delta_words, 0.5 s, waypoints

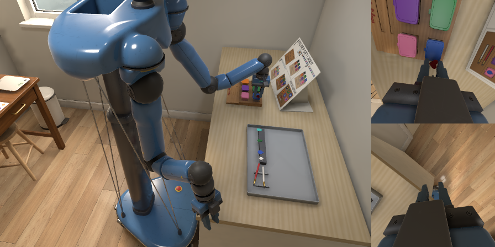R 76 880 463, 18 96 -22, -76 0 -65, 28. L 407 925 1269, 0 100 0, 99 0 -17, 22. Base. Camera 1840, -1 67 74, 100 1 0

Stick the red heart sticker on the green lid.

R right 0 L right 14 down 3 away 97 tipaway 0 close 2 B500500500
